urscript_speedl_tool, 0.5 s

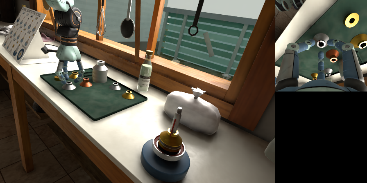R -252 307 696, 0 100 0, 38 0 93, 39, tips 0 -28 147, 24 14 147, -24 13 147. Base. Camera 351, 7 41 91, 99 -16 0

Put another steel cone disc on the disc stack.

speedl(in_tool([0.000, -0.001, 0.028, 0.00, 0.00, 0.00]), a=5)
rq_move(190)
set_thumb([0.000, 0.006, 0.000])
set_index([-0.005, -0.003, 0.000])
set_middle([0.005, -0.002, 0.000])
set_base([0.000, 0.000, 0.000])
